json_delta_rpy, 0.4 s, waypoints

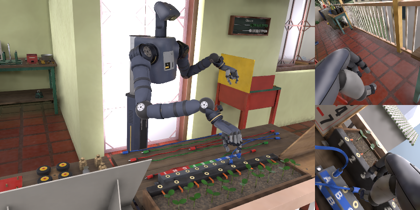R 674 -353 95, 24 -13 -96, 97 -7 25, 16, tips 15 25 124, 15 69 126, 7 43 74, -10 40 66, -21 39 59. L 418 414 214, 36 -15 -92, -74 -65 -18, 15, tips 15 -26 124, 15 -67 125, 6 -43 75, -10 -40 66, -21 -39 60. Base. Camera 919 -1349 611, -51 80 -32, 83 55 4

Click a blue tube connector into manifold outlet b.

{"right": {"position": {"x": 2.9, "y": -5.3, "z": -7.4}, "rotation": {"roll": -15.1, "pitch": 3.2, "yaw": 6.5}, "grip": 0.17, "thumb": {"thumb_x": -0.1, "thumb_y": 0.2, "thumb_z": 0.0}, "index": {"index_x": -0.2, "index_y": -0.1, "index_z": 0.0}, "middle": {"middle_x": -0.1, "middle_y": 0.0, "middle_z": -0.5}, "ring": {"ring_x": 0.0, "ring_y": 0.0, "ring_z": -0.5}, "little": {"little_x": 0.1, "little_y": -0.6, "little_z": -0.3}}, "left": {"position": {"x": 0.5, "y": -0.4, "z": 0.0}, "rotation": {"roll": 0.1, "pitch": 0.2, "yaw": -0.2}, "thumb": {"thumb_x": 0.1, "thumb_y": -0.1, "thumb_z": 0.0}, "index": {"index_x": -0.3, "index_y": -0.5, "index_z": 0.0}, "middle": {"middle_x": -0.1, "middle_y": 0.1, "middle_z": 0.0}, "ring": {"ring_x": -0.1, "ring_y": -0.2, "ring_z": -0.8}, "little": {"little_x": 0.3, "little_y": 0.0, "little_z": 0.1}}}
